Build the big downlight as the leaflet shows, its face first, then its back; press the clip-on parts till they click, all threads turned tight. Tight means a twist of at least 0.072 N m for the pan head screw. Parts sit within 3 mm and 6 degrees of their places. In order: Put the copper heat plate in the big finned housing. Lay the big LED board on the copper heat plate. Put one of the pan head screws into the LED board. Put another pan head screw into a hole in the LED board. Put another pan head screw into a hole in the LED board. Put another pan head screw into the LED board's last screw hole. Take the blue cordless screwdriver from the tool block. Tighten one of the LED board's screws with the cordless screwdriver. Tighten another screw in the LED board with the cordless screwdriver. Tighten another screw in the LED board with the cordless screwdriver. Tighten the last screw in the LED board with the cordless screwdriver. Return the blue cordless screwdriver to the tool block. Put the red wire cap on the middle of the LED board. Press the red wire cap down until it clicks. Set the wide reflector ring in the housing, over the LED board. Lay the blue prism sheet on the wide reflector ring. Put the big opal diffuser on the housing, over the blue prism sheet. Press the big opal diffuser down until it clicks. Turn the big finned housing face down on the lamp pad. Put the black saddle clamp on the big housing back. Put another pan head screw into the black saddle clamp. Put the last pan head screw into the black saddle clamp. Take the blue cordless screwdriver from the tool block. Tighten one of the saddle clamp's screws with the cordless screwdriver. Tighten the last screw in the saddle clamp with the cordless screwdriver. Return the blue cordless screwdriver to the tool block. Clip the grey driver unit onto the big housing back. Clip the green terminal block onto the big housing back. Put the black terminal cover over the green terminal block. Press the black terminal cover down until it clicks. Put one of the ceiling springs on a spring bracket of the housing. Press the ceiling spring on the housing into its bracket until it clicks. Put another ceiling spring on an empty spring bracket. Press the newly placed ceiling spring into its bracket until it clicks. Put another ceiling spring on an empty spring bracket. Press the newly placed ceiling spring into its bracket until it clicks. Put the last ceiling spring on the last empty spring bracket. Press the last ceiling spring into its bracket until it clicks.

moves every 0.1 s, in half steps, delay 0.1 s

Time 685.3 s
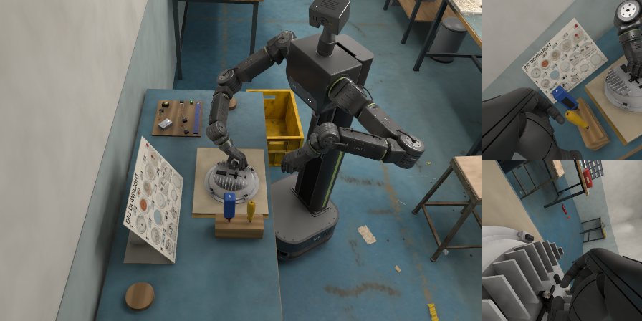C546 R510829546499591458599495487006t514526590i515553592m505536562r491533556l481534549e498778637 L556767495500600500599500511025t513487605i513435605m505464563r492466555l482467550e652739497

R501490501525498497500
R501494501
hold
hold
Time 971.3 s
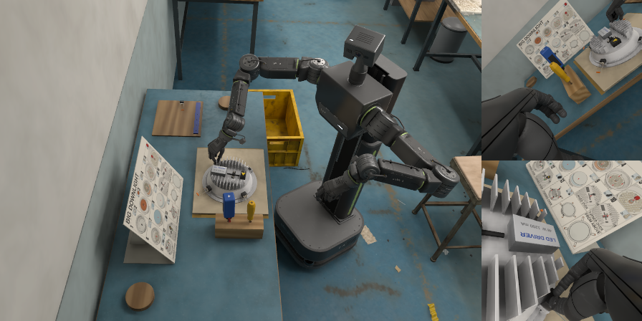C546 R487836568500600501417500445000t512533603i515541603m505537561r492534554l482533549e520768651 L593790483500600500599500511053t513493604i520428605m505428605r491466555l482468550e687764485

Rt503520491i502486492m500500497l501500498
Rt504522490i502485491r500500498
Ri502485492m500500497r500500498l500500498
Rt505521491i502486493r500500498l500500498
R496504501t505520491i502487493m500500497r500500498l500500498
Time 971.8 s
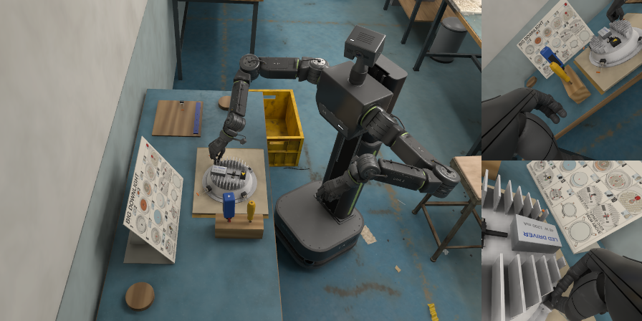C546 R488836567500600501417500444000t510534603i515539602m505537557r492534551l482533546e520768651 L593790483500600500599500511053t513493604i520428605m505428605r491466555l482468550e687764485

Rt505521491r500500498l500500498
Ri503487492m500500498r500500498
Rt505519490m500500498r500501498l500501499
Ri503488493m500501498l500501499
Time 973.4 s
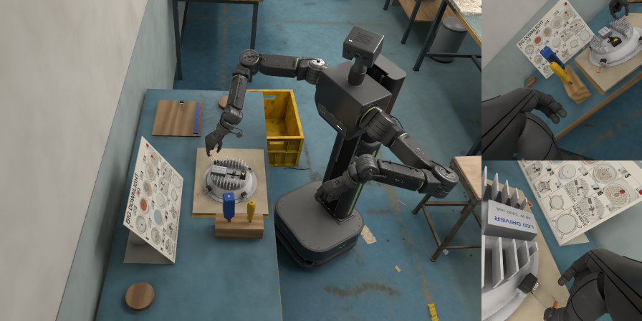C546 R481832581497600505414500448022t512516604i512565606m505536562r492533556l482533550e522765661 L592790483500600500599500511053t513493604i520428605m505428605r491466555l482468550e687764485

R442504629514514508500
R442506632514514508500t501500500i500499500
R441506630516514507500e520496557
R441506630516514507500i500499500e520492551
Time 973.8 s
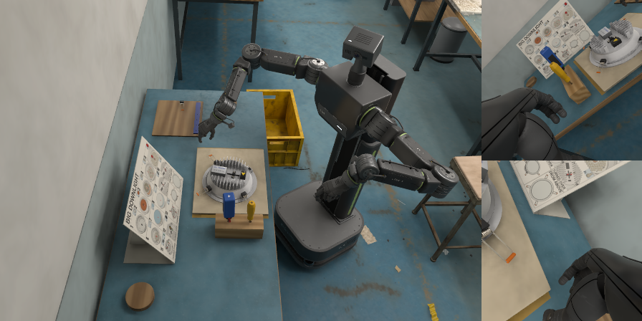C546 R471833603493599514410500455022t512515604i513565606m505536562r492533556l482533550e525765672 L592790483500600500599500511053t513493604i520428605m505428605r491466555l482468550e687764485

R441504630516514507500i500499500 L501500501
R442504629516514507500
R441506630516516507500i500498500
R441506630516516507500
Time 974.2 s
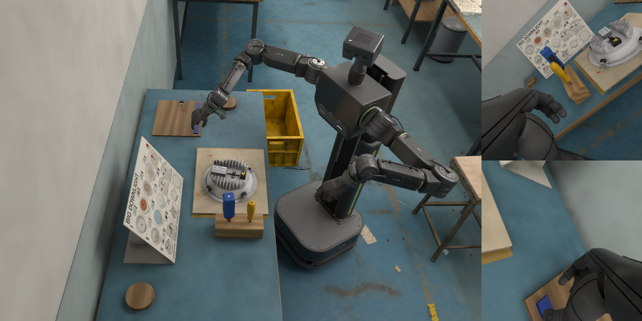C546 R460834625491597523407500463022t513516604i513564606m505536562r492534556l482533550e529765680 L592790483500600500599500511053t513493604i520428605m505428605r491466555l482468550e687764485

R441506630517514506500
R441504630517514506500e506502514
R442506629517514506500e504500507
R441504627517514506500
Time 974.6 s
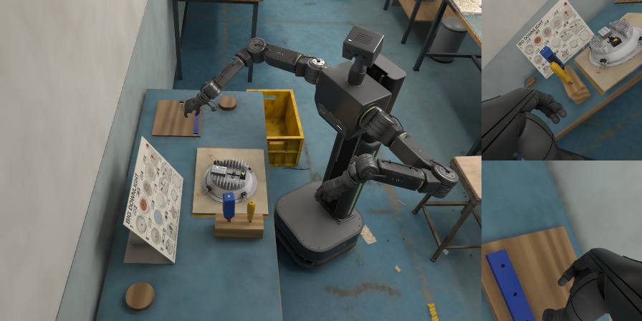C546 R450836647491594533404501471021t513516604i513563606m505536562r492534556l482533550e531765684 L592790483500600500599500511053t513493604i520428605m505428605r491466555l482468550e687764485

R441504627517514506500
R444504622517514506500
R448504612514512506500
R458502591511510506500
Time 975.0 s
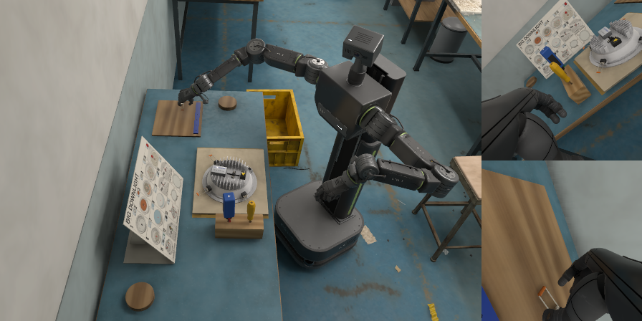C546 R440837668492591542402501479021t513516604i513563606m505536562r492534556l482533550e530767683 L592790483500600500599500511053t513493604i520428605m505428605r491466555l482468550e687764485

R469500568510508504500
R482500541
hold
R497498506
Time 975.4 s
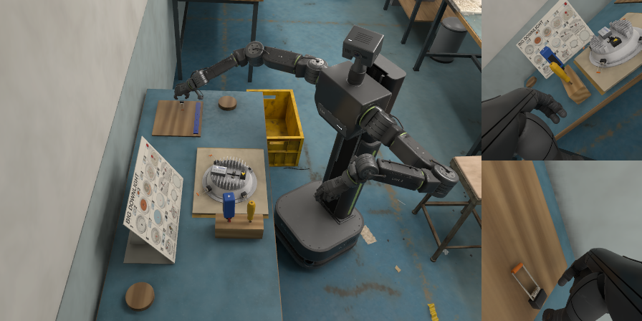C546 R436837677492589546402500482021t513516604i513563606m505536562r492534556l482533550e529769680 L592790483500600500599499511053t513493604i520428605m505428605r491466555l482468550e687764485

hold
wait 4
R504498499
hold
R504498499
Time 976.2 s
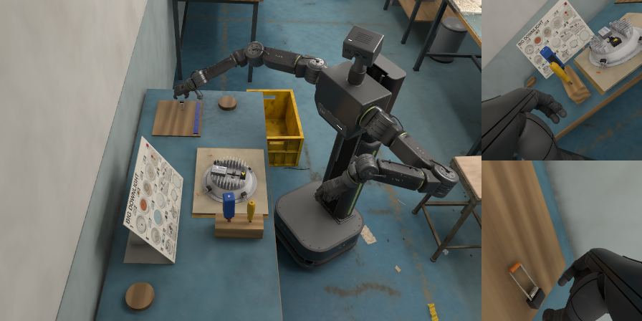C546 R436837677492589546402500482021t513516604i513563606m505536562r492534556l482533550e529769680 L592790483501600500599499511053t513493604i520428605m505428605r491466555l482468550e687764485

hold
hold
R503514503500502500500
R503530506501504501500
R503542506
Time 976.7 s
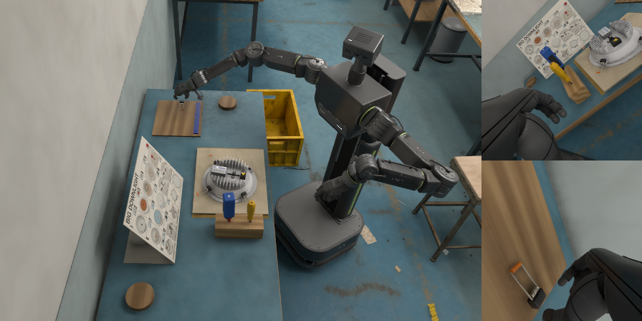C546 R436838677492589546401500483021t513516604i513563606m505536562r492534556l482533550e529770680 L592790483500600500599500511053t513493604i520428605m505428605r491466555l482468550e687764485

R501540504
R501528501
hold
hold
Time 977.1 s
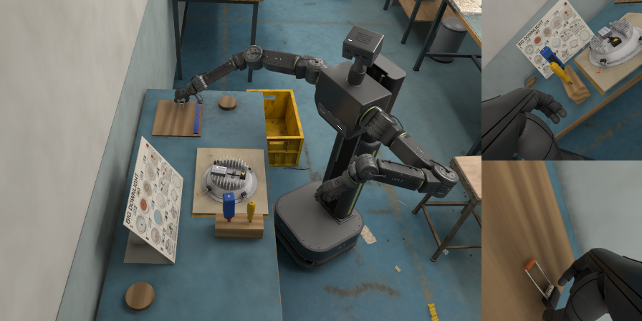C546 R436844678492588547401500484021t513516604i513563606m505536562r492534556l482533550e528773678 L592790483501600500599499511053t513493604i520428605m505428605r491466555l482468550e687764485

Rt500502500i500496500
Rt500505500i500494500
Ri500494500
Rt500504500i500494500
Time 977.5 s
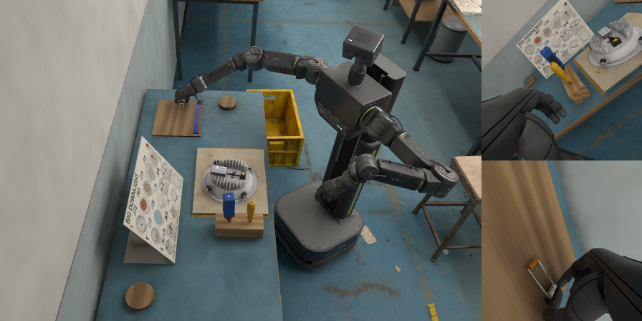C546 R436845678492588547401500484017t513518604i513559606m505536562r492534556l482533550e528773677 L592790483500600500599500511053t513493604i520428605m505428605r491466555l482468550e687764485

Rt500504500i500494500
Rt500504500i500494500
Rt500504500i501493500
Rt500502499i501495498
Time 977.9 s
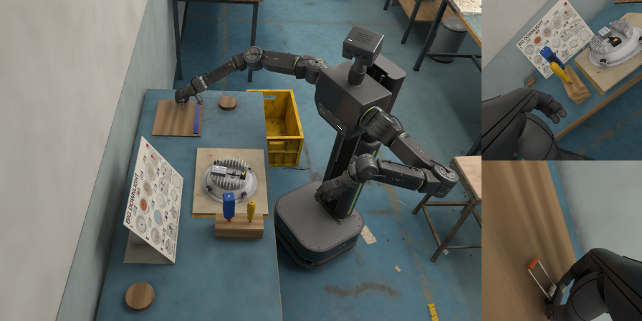C546 R436845678492588547401500484011t513522605i513554606m505536562r492534556l482533550e528773677 L592790483501600500599499511053t513493604i520428605m505428605r491466555l482468550e687764485

Rt500508498i501491497m500500499r500500499l500500499
Rt501513496i502487495m500500497r500500497l501500498
Rt501515496
Rt501515496i502487496m500500497l501501498
